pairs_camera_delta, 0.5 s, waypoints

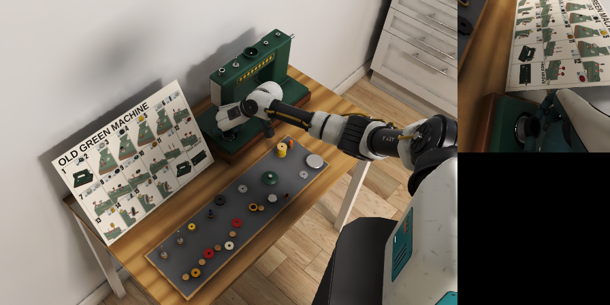R -5 -65 1500, -9 31 95, -96 21 -16, 16, tips 17 25 107, 17 67 108, 6 44 67, -10 42 60, -21 40 55. Base. Camera 1222, 0 -61 -80

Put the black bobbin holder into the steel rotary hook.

position x=+1 y=+5 z=+7 rotation rx=+0.0 ry=+0.0 rz=-0.1 grip=-3 thumb thumb_x=+0 thumb_y=+1 thumb_z=-1 index index_x=+1 index_y=-3 index_z=-1 middle middle_x=+0 middle_y=+0 middle_z=+0 ring ring_x=+0 ring_y=+0 ring_z=-1 little little_x=+0 little_y=+0 little_z=+0 | base forward=+0 left=+0 turn_left=+0.0
